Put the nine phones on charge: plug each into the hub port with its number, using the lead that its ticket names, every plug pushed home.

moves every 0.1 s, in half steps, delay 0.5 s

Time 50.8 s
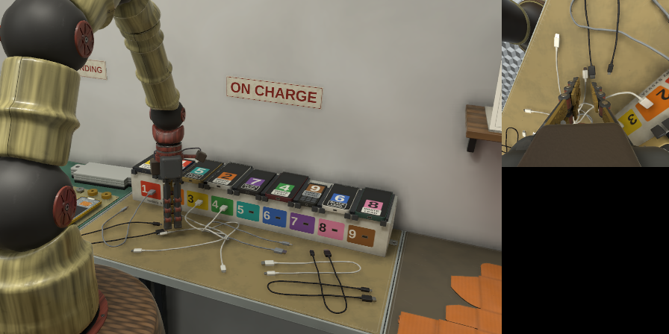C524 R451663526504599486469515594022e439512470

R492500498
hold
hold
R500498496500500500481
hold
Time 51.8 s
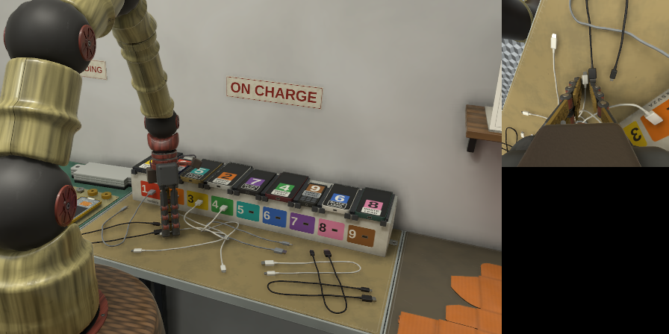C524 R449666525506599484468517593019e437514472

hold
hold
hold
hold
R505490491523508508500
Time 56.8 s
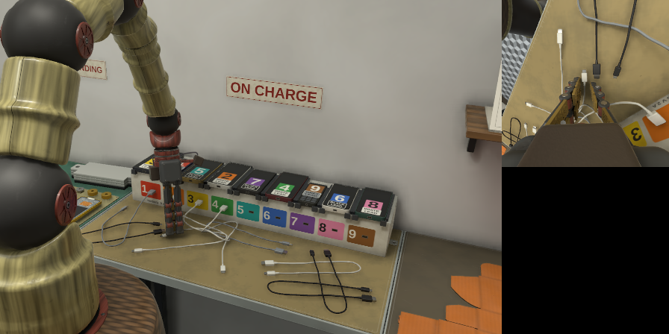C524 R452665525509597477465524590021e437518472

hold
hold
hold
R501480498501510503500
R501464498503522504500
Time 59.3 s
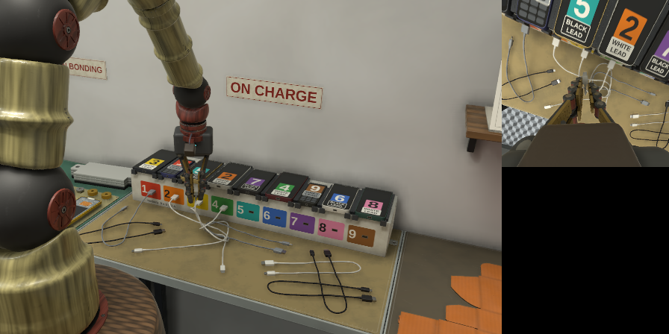C524 R468642530504599511600497492011e445499452

hold
hold
hold
hold
hold
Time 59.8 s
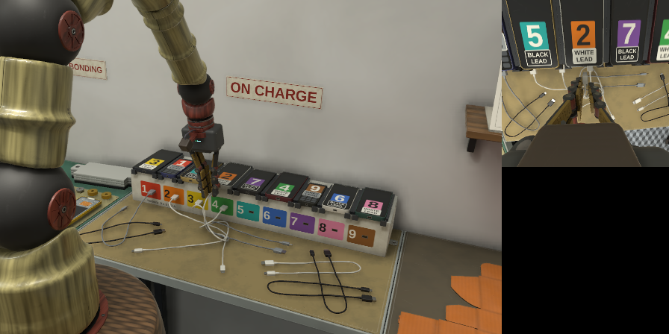C524 R476641535512599509593492464011e446501454

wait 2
R503496506498500499500
R504496514
R506494519
R507494517
R507494513503500499500
R506492510
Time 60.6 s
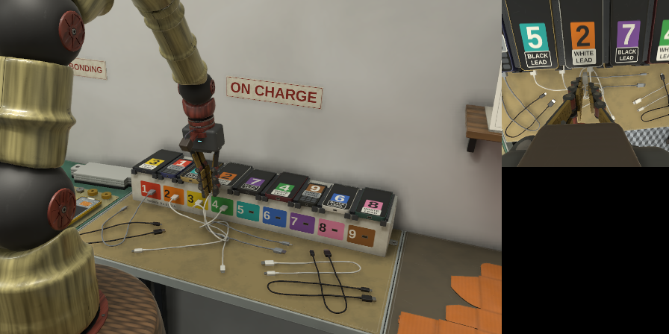C524 R476641534511599509593493464011e446501455

R506492510
hold
hold
hold
hold
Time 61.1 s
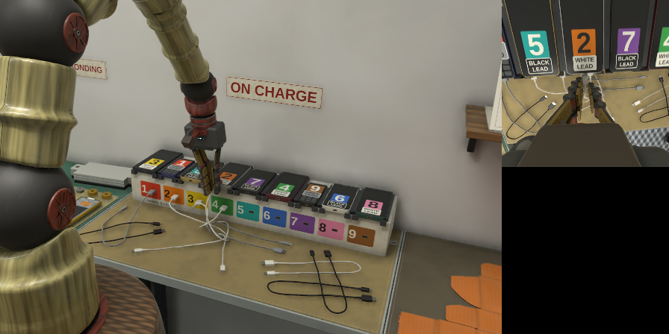C524 R477641538512599508593492464011e447503457

R504492509
R507492513
hold
R506492514505500498500
hold
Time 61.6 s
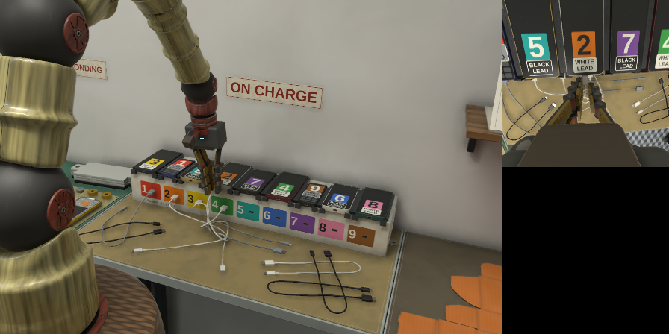C524 R477641538512599508593492464011e447503457

hold
R503494506503500499500
R500496500502500501510
R498498499500500500508
hold
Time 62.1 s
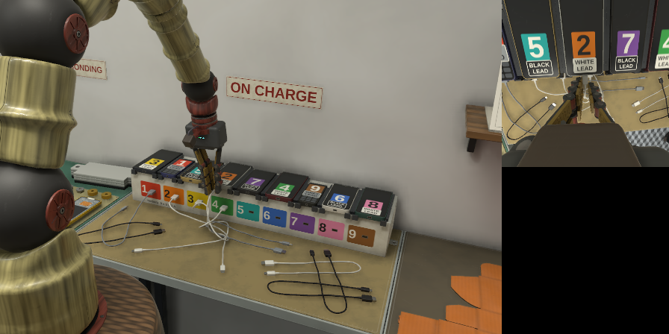C524 R477641538512599507593492464011e447504458

hold
hold
R500496496
R501492494
R498480487
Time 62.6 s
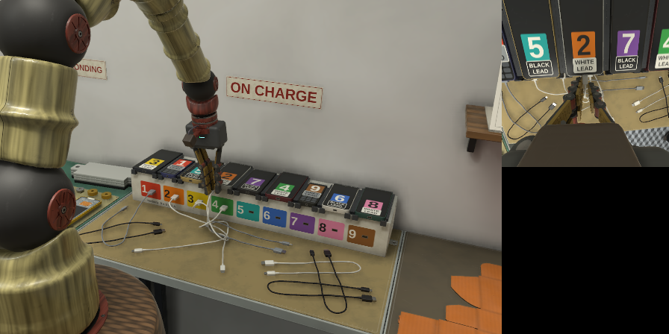C524 R477641538512599506593491464011e447503458

R492470480502502501500
R476474476502506501500
R458488473502514501500
R429504471501534503500
R410512473504552505509
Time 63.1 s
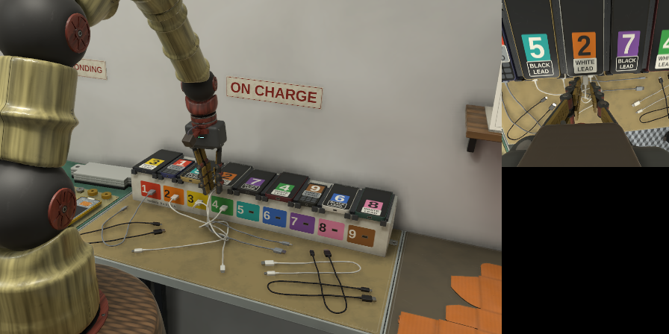C524 R477640538512599507593491464019e447502457

R400524471504564505500
R401534472504566505500
R409548474507566504500
R420558476507564504500
R439556479505550503500
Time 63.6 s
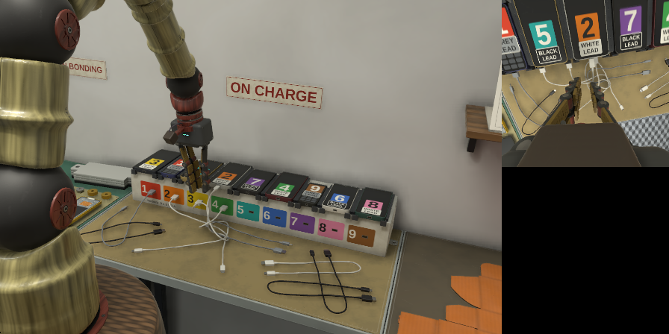C524 R464638532511599507583494445019e440498452

R457544486504534505500
R478524490503518504500
R492510494
hold
hold
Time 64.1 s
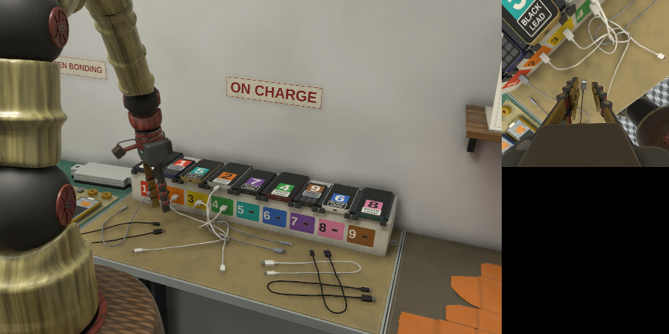C524 R442651526512599505544499410028e430502455

hold
R496512495500498500500
R491530491
R490548490500496500500
R491550495
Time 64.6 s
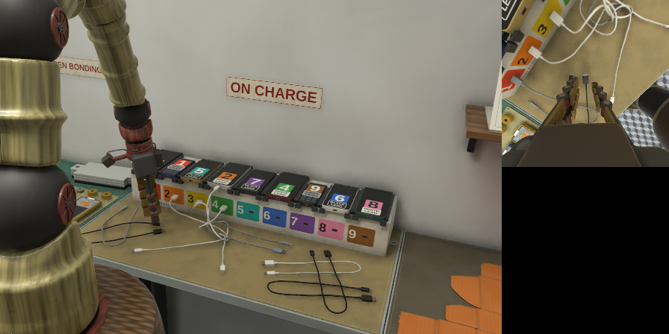C524 R439655526511599505536501407028e429504456

R496536495
R498518495
R501502498
hold
hold
R502500496500500500472
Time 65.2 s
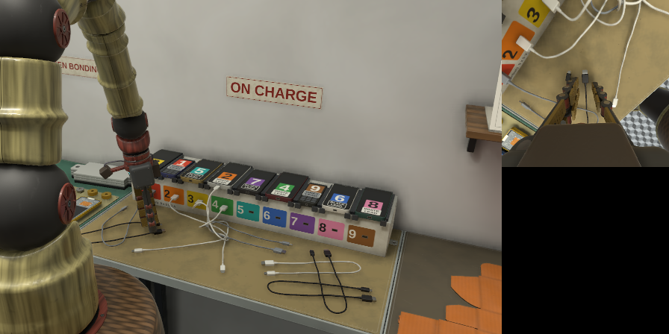C524 R437664525511599505538500408028e428510461

R502500496
hold
hold
hold
hold
